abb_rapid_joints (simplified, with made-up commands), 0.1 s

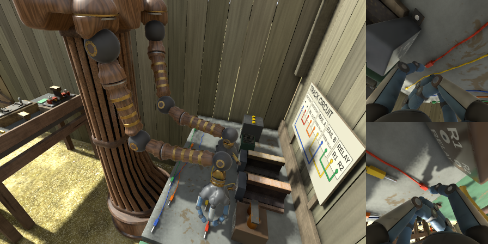R joints 6 10 0 91 -25 -97 81, 613 -415 57, 0 -42 -91, -1 -91 42, 0, tips 0 35 115, 22 0 179, 0 -8 139, -22 0 179. L joints -62 33 52 69 -50 -94 99, 641 18 57, 4 42 -91, -8 -90 -42, 0, tips 0 -35 115, 22 0 179, 0 8 139, -22 0 179. Torso joints 554. Base. Camera 594 -861 860, -22 80 -55, 96 29 4
T_ROB_R: MoveAbsJ [6.1,10.1,-0.3,90.7,-25.1,-97.5,80.7], v10, fine, tool0;
T_ROB_R: g_MoveTo 0.0;
T_ROB_R: Set_thumb [0.0,34.8,114.5];
T_ROB_R: Set_index [22.1,0.0,178.7];
T_ROB_R: Set_middle [0.2,-7.8,138.8];
T_ROB_R: Set_ring [-22.1,0.0,178.7];
T_ROB_L: MoveAbsJ [-62.2,32.9,52.2,68.9,-50.1,-94.3,99.0], v10, fine, tool0;
T_ROB_L: g_MoveTo 0.0;
T_ROB_L: Set_thumb [0.0,-35.0,114.7];
T_ROB_L: Set_index [22.1,0.0,179.1];
T_ROB_L: Set_middle [0.2,7.6,138.9];
T_ROB_L: Set_ring [-22.1,0.0,179.1];
Set_torso [554.4];
Set_base [0.0,0.0,0.0];

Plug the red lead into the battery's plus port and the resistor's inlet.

T_ROB_R: MoveAbsJ [6.1,10.0,-0.2,89.5,-25.0,-96.4,81.5], v60, fine, tool0;
T_ROB_R: Set_thumb [0.0,34.7,121.5];
T_ROB_R: Set_index [22.3,0.0,179.3];
T_ROB_R: Set_middle [0.0,-14.4,128.9];
T_ROB_R: Set_ring [-22.3,0.0,179.3];
T_ROB_L: MoveAbsJ [-61.8,32.7,52.3,67.5,-50.0,-93.4,100.1], v60, fine, tool0;
T_ROB_L: Set_thumb [0.0,-34.7,121.5];
T_ROB_L: Set_middle [0.0,13.7,129.2];
Set_base [0.0,-0.1,0.0];
